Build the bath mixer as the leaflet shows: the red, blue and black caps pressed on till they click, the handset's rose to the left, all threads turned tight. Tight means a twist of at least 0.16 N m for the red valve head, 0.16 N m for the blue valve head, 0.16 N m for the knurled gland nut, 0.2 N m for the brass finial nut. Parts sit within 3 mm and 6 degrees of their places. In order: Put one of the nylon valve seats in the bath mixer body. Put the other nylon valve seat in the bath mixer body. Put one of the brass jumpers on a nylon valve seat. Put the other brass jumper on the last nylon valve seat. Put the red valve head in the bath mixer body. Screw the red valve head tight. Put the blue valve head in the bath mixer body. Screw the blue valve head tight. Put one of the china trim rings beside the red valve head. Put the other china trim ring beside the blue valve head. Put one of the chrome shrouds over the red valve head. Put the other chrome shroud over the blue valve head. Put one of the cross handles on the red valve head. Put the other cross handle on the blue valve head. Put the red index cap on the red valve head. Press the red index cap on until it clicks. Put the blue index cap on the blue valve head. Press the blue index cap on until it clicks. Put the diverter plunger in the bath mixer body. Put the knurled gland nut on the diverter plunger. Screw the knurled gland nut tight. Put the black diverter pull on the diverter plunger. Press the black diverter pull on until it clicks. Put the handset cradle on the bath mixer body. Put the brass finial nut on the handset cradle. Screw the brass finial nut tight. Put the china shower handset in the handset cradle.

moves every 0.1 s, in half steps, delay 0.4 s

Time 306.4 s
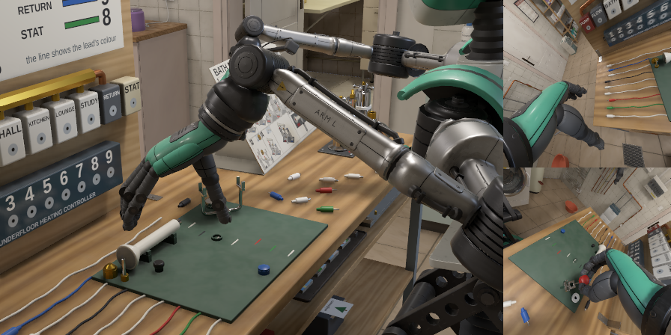C521 R497615603499600499462499408015t516532624i524561625m507563625r490543556l478542551e582583632 L474596448500600500600500498096t515512623i521394624m504394625r487393622l472396602e563579401

R561500595501526498500e579492523
R561498595500526500500e577494518
R562500594500524500500e568498512
R562500594501524498500e564494508
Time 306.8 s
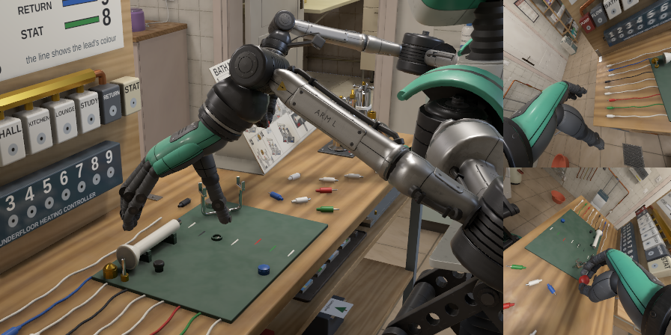C521 R511615623499600500445500417015t516532624i524561625m507563625r490543556l478542551e600584641 L474596448500600500600500498096t515512623i521394624m504394625r487393622l472396602e563579401

R562498594501526498500
R562500594500526500500
R562500594500524500500
R561500595500524500500
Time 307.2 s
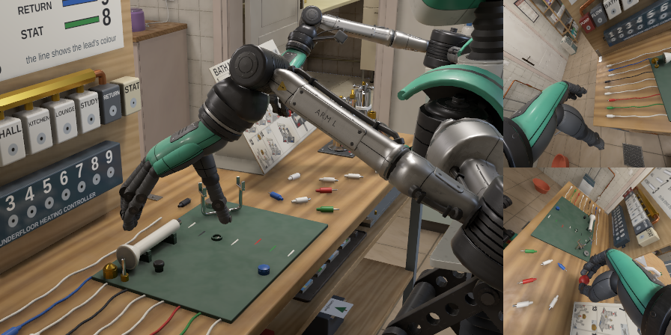C521 R524615643500600500430500429015t516532624i524561625m507563625r490543556l478542551e616583644 L474596448500600500600500498096t515512623i521394624m504394625r487393622l472396602e563579401

R561500595501526498500
R562500594501526498500
R562500594501524498500
R562500594500524500500
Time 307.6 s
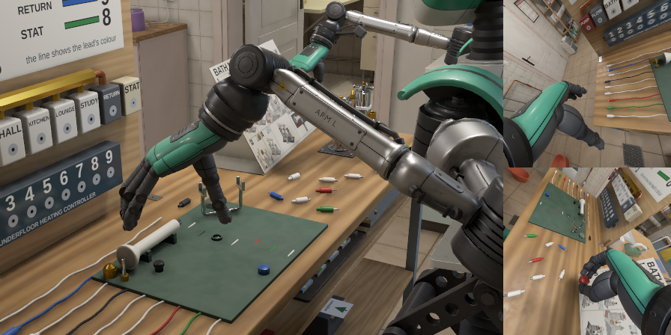C521 R538615664499600500418499443015t516532624i524561625m507563625r490543556l478542551e627582644 L474596448500600500600500498096t515512623i521394624m504394625r487393622l472396602e563579401

R559498590500524500500
R555500584503524499500e504490500
R543500565503518499500
R530498544501512498500
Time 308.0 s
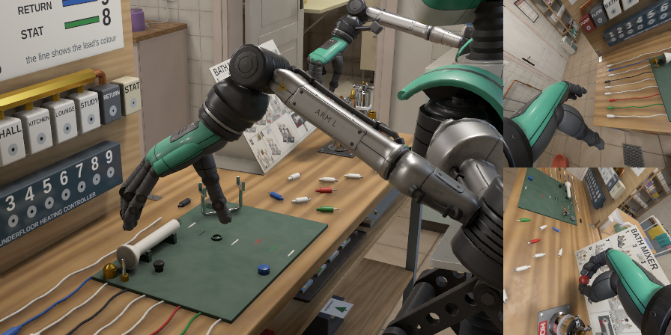C521 R549615682499600499409499458015t516532624i524561625m507563625r490543556l478542551e632581643 L474596448500600500600500498096t515512623i521394624m504394625r487393622l472396602e563579401

R514498523501506498500
hold
hold
hold
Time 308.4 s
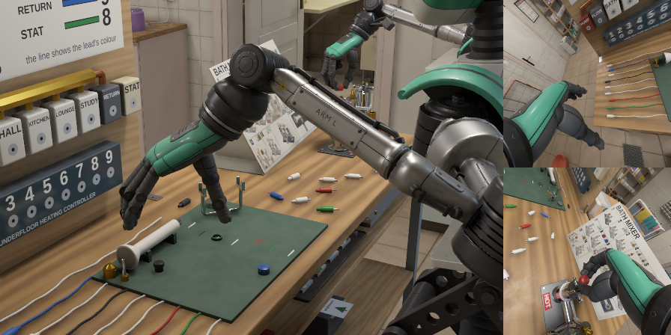C521 R559615697500600499404500471015t516532624i524561625m507563625r490543556l478542551e632580643 L474596448500600500600500498096t515512623i521394624m504394625r487393622l472396602e563579401

hold
R500510500
R497518501
R497520501
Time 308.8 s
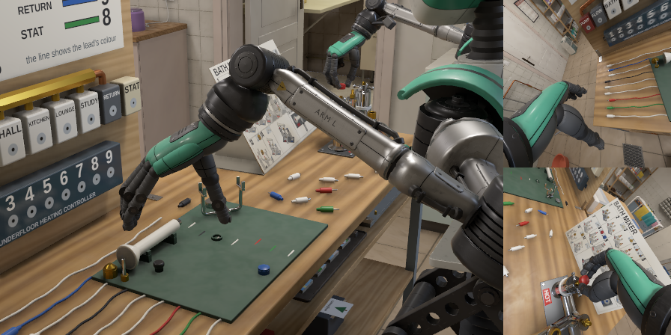C521 R560615697500600500404500471015t516532624i524561625m507563625r490543556l478542551e631580643 L474596448500600500600500498096t515512623i521394624m504394625r487393622l472396602e563579401

R497516501
R500514500
R501512498
R500512500
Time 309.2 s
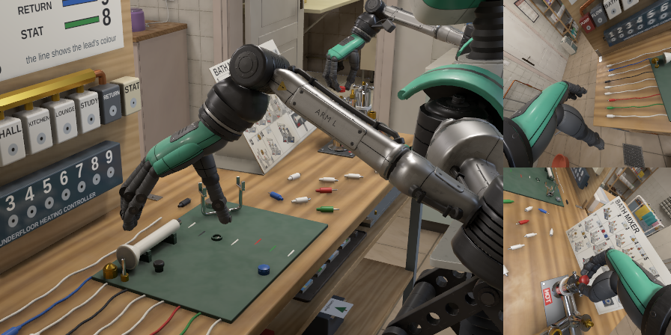C521 R559618697500600500404500471015t516532624i524561625m507563625r490543556l478542551e631581643 L474596448500600500600500498096t515512623i521394624m504394625r487393622l472396602e563579401

R500510500
R500508500
hold
hold
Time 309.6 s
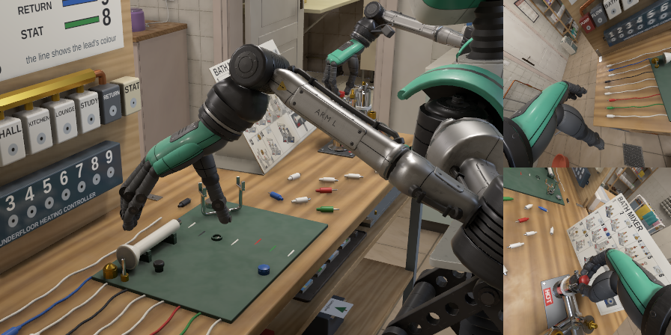C521 R559621697500600500404500471015t516532624i524561625m507563625r490543556l478542551e632582643 L474596448500600500600500498096t515512623i521394624m504394625r487393622l472396602e563579401

hold
Rt501507498i499498499m499496498
Rt500502500i500499500m500499500
Rt500499500i500501500m500501500
